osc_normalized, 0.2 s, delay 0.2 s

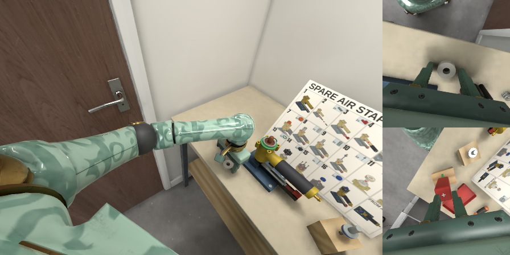R 320 -372 263, 0 1 -100, 92 39 0, 26. L 486 72 15, 0 0 -100, 48 88 0, 56. Base. Camera 129 38 571, 60 33 -73, 49 -87 0

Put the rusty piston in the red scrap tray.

[0.165, 0.250, -0.025, 0.027, 0.020, 0.073, 0.53, 0.002, 0.000, 0.004, 0.000, 0.000, 0.000, -0.02, 0.000, 0.000, 0.000]
